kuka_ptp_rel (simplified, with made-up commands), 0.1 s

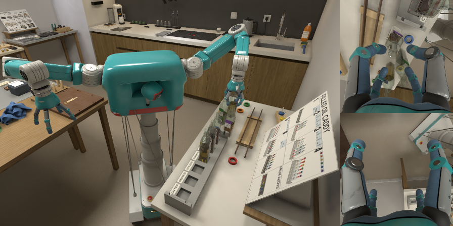R joints 76 100 -52 122 115 -99 -46, 331 -392 1140, 0 0 -100, 0 100 0, 126, tips 0 -73 123, 72 0 123, 0 72 123, -72 0 123. L joints 60 129 -58 139 -65 76 -38, 234 442 1073, -1 0 -100, 42 -91 0, 53, tips 0 33 124, 32 0 123, 0 -33 123, -33 0 124. Torso joints 472. Base. Camera 1072 -31 1627, -81 13 -57, 17 99 -2

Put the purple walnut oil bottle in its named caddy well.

R: PTP_REL {A1 0.02, A2 -0.06, A3 0.00, A4 -0.02, A5 -0.02, A6 -0.03, A7 0.03}
L: PTP_REL {A1 -0.48, A2 -0.39, A3 -0.60, A4 -0.19, A5 -0.79, A6 -0.69, A7 -0.07}
L: GRIP(47.3)
L: SET_thumb({thumb_x 0.0, thumb_y -6.1, thumb_z -1.0})
L: SET_index({index_x -5.1, index_y 0.0, index_z -0.6})
L: SET_middle({middle_x 0.0, middle_y 4.1, middle_z -0.1})
L: SET_ring({ring_x 5.8, ring_y 0.0, ring_z -1.0})
